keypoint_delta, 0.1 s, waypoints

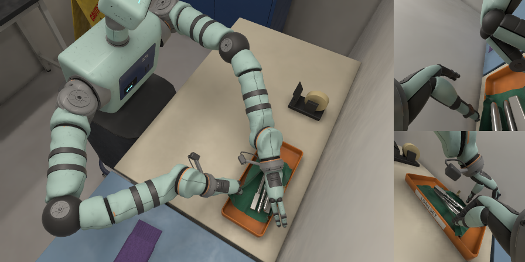R 106 825 304, 29 93 22, 95 -25 -21, 0, tips 9 40 104, 15 39 104, 1 43 108. L 216 794 226, 23 86 -46, -1 47 88, 81, tips 13 11 103, 18 -86 105, 4 -89 106. Base. Camera 883, -1 85 52, 100 1 0

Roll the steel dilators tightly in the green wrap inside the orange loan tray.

R501500501499500498499501498t505513495i501491496m503492496 L501507490500499498506503506t500500501i500497499m500500500 B500500500
